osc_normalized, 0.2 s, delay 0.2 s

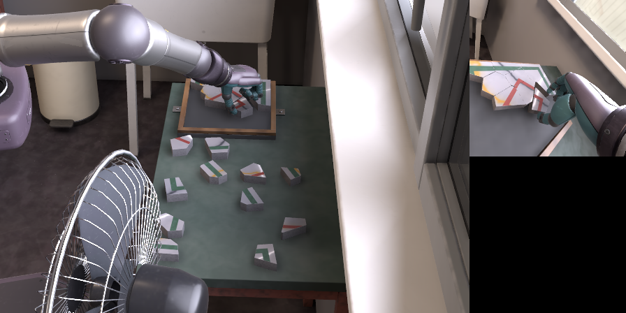R 634 111 43, 19 9 -98, 89 41 21, 33, tips 14 14 124, 14 80 125, 7 43 74, -10 40 66, -21 39 59. Base. Camera 235 -1382 1052, 20 77 -60, 97 -24 1

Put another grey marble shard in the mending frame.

[0.033, 0.021, 0.002, 0.000, 0.000, 0.000, 0.31, 0.000, 0.000, 0.000, 0.000, 0.000, 0.000, 0.000, 0.000, 0.000, 0.000, 0.000, 0.000, 0.000, 0.000, 0.000, 0.000, 0.000, 0.000]
